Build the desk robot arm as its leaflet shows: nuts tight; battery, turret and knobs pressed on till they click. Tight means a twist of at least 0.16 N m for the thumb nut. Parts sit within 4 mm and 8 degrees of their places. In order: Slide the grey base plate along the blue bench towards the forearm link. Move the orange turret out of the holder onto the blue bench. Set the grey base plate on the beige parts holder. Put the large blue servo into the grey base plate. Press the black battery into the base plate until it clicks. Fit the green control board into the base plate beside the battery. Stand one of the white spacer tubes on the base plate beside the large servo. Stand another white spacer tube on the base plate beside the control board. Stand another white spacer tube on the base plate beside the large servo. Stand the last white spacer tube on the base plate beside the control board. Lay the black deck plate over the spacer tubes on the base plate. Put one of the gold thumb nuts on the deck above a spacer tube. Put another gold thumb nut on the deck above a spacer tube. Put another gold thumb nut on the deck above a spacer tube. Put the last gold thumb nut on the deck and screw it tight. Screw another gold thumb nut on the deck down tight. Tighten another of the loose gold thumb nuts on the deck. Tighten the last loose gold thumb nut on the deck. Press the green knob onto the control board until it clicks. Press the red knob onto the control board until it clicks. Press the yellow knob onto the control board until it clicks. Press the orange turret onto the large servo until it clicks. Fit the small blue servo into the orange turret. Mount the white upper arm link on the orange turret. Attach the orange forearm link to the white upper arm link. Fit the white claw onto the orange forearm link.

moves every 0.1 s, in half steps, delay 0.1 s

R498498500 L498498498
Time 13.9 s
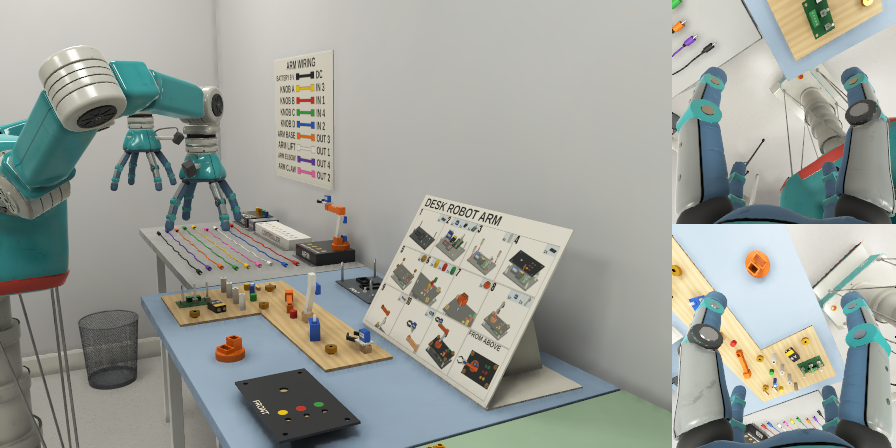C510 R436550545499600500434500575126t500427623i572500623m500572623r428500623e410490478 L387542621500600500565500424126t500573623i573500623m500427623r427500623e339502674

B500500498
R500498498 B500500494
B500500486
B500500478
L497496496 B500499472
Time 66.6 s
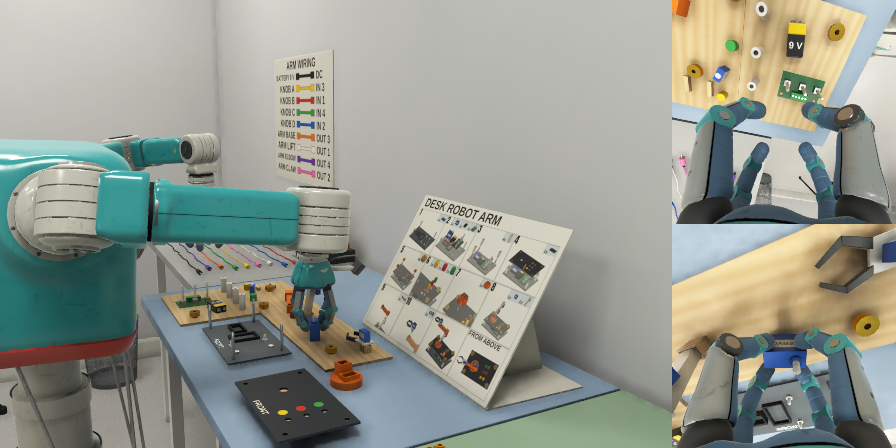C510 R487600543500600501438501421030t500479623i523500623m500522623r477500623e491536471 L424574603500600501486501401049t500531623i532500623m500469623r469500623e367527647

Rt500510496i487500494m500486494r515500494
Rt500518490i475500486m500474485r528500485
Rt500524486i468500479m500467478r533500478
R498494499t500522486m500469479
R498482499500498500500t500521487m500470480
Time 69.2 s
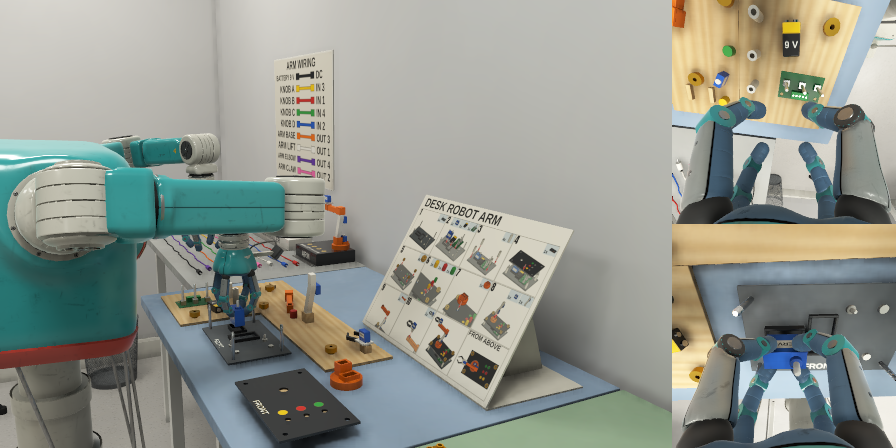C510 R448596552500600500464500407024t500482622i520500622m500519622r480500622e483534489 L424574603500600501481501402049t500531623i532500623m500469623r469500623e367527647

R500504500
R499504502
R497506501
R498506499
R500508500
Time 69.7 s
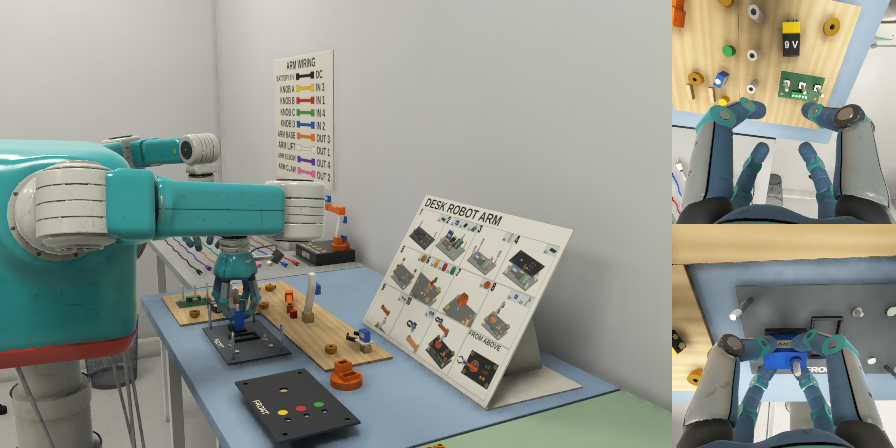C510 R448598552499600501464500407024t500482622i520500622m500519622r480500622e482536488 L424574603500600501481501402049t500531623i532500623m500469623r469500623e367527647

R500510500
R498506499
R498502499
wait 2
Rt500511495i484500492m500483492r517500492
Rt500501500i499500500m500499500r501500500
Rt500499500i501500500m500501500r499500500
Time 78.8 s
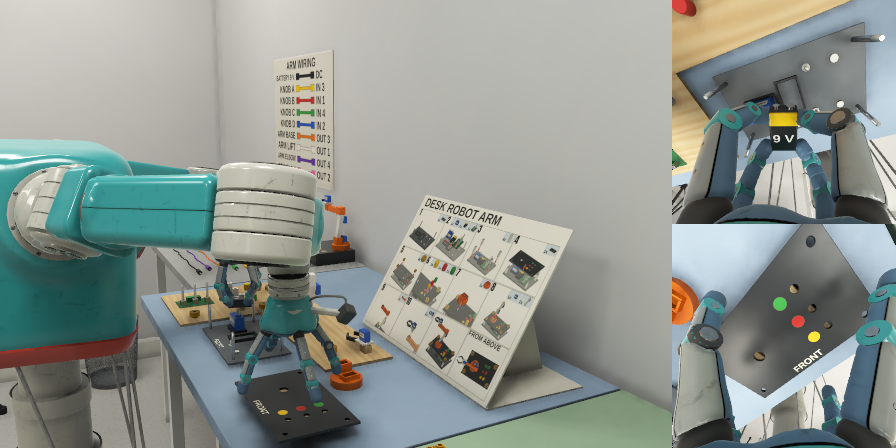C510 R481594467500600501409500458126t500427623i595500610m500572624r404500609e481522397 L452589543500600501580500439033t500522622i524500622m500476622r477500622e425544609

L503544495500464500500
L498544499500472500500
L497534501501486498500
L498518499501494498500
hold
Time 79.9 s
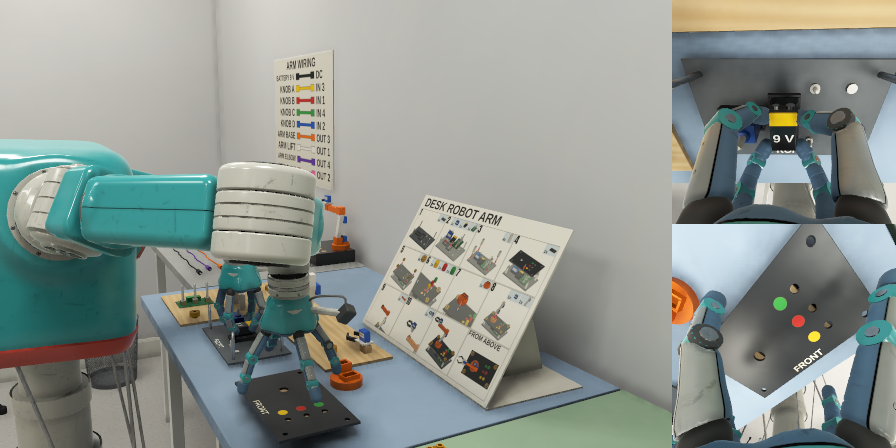C510 R481594467500600501409500458126t500427623i595500610m500572624r404500609e481522397 L453601541500600501593500464033t500522622i524500622m500476622r477500622e424551607

L498506499
L497506501
L498506499
L500506500
L500508500
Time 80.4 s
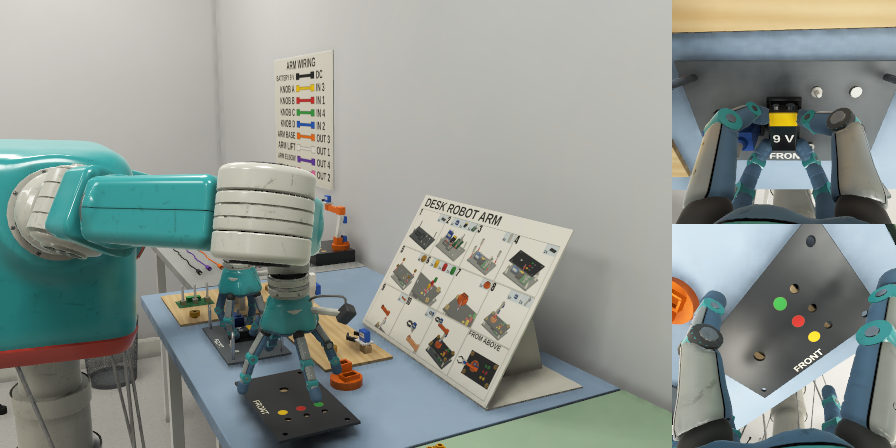C510 R481594467500600501409500458126t500427623i595500610m500572624r404500609e481522397 L453603541501600501593500463033t500522622i524500622m500476622r477500622e423552607

L500506500
hold
L499506502500500500500t500478488i468500480
hold
R500498500
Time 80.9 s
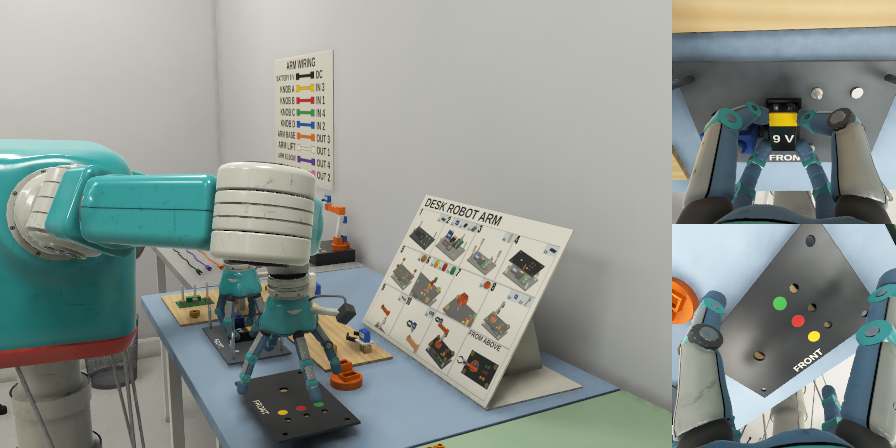C510 R481594467500600501409501458126t500427623i595500610m500572624r404500609e481522397 L453604541501600500593499463033t500522622i524500622m500476622r477500622e423553607

hold
L498504499t500488495i482500492m500517492r517500492
L498500499t500499500i499500500m500501500r501500500
L497496501t500501500i501500500m500499500r499500500
L497490501t500502500i502500500m500498500r497500500
L500488500t500503500i503500500m500497500r497500500
Lt500503500i503500500m500497500r497500500
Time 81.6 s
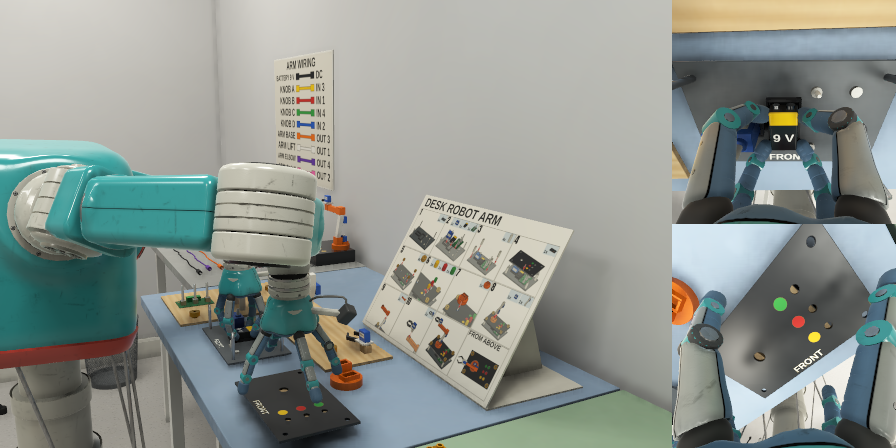C510 R481594467500600501409500458126t500427623i595500610m500572624r404500609e481522397 L453603541501600501593499463037t500525623i526500623m500474622r474500623e423552607

Lt500503500i503500500m500497500r497500500
Lt500496500i497500500m500503500r503500500
Li496500500
hold
Lt500501500i501500500m500499500r504500500
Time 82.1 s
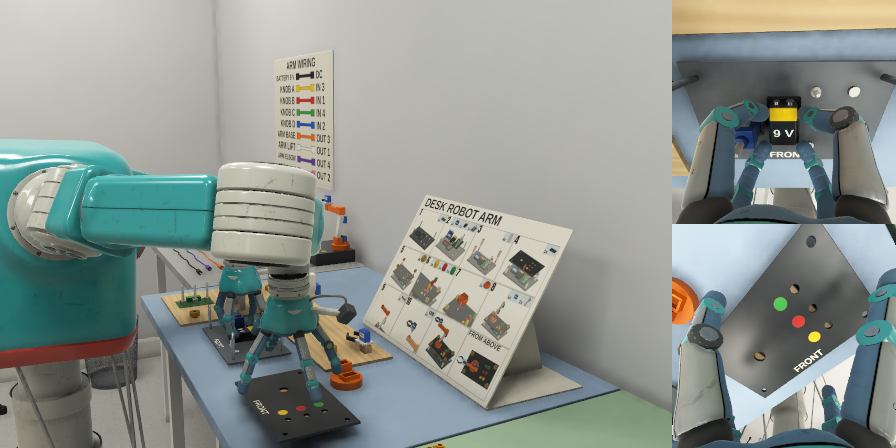C510 R481594467500600501409500458126t500427623i595500610m500572624r404500609e481522397 L453602541501600501593499463039t500525623i528500623m500473623r473500623e424552607

Lt500494498i492500498m500507498r506500498
Lt500485494i479500491m500520492r519500492
Lt500476488i467500482m500532483r530500483
Lt500476487i467500480m500531482r530500482
Lt500477487i468500481
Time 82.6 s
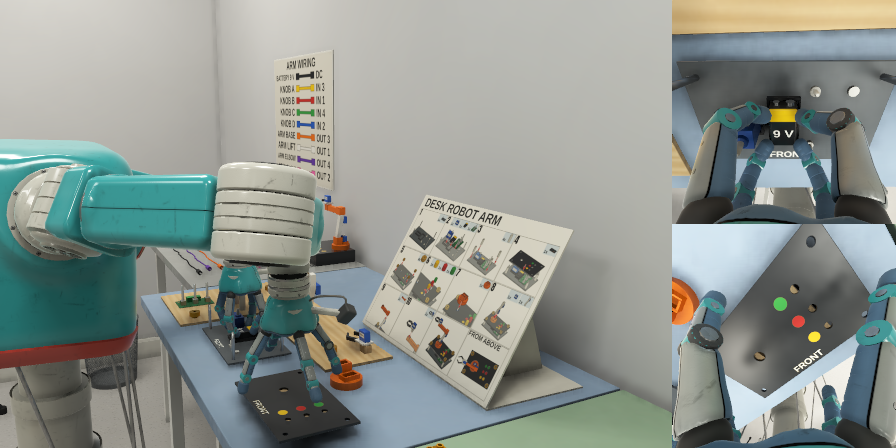C510 R481594467500600501409500458126t500427623i595500610m500572624r404500609e481522397 L453602541501600501593499463033t500523623i525500622m500476622r477500622e424552607

hold
hold
Lm500531481
hold
hold
L498500499
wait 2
L499502502
L499504502
L497508501
L498510499
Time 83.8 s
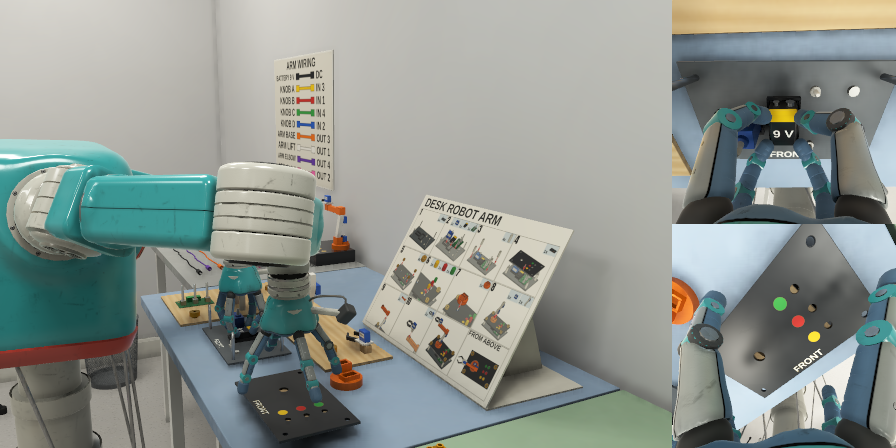C510 R481594467500600501409501458126t500427623i595500610m500572624r404500609e481522397 L453602541501600501593499463033t500522622i525500622m500476622r477500622e424552607

L497512501
L497514501
L497516501
hold
L500498500
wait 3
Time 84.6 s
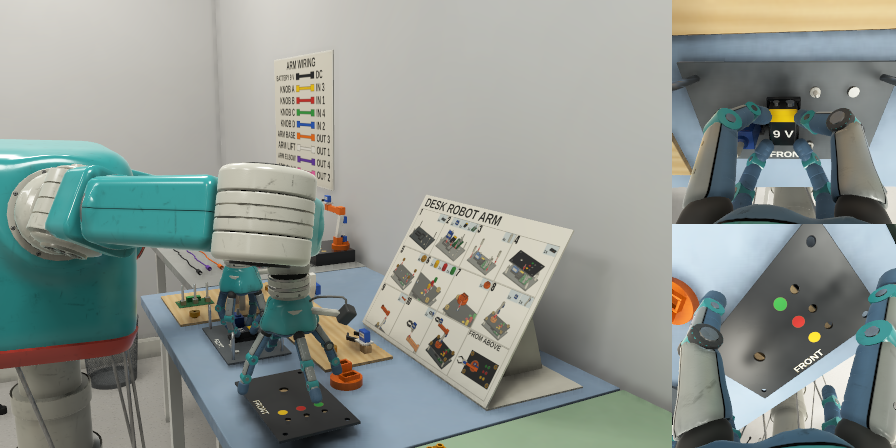C510 R481594467500600500409500458126t500427623i595500610m500572624r404500609e481522397 L453602541500600501593500463033t500522622i525500622m500476622r477500622e424552607

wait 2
L497500501
L497502501
L497506501
L497508501
L497512501
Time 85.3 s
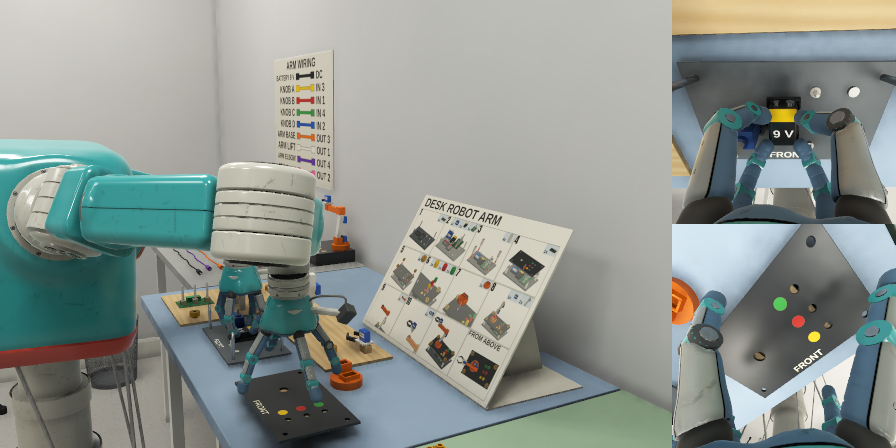C510 R481594467500600501409501458126t500427623i595500610m500572624r404500609e481522397 L453602541501600501593499463033t500522622i525500622m500476622r477500622e424552607

L497514501
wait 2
L497516501
L497518501
L497520501
L497522501
L496522500
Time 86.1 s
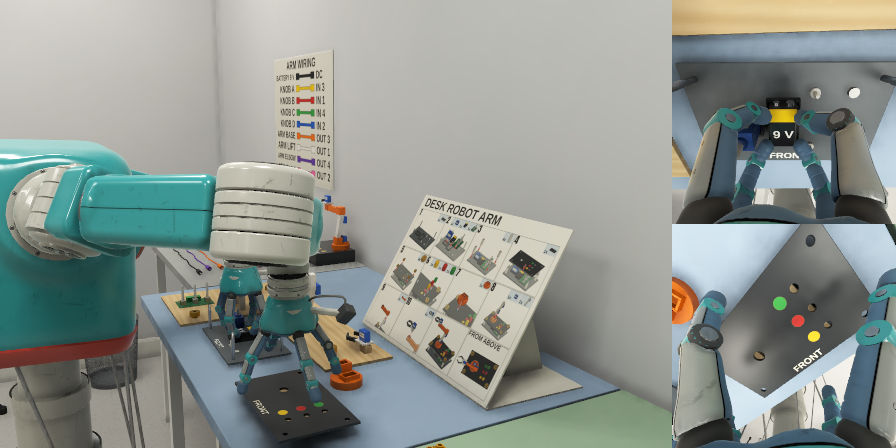C510 R481594467500600501409501458126t500427623i595500610m500572624r404500609e481522397 L453603541501600501593499463033t500522622i524500622m500476621r477500621e423552607

L496524500
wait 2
L496516500
L496510500
L496504500
L496500500
L494498499
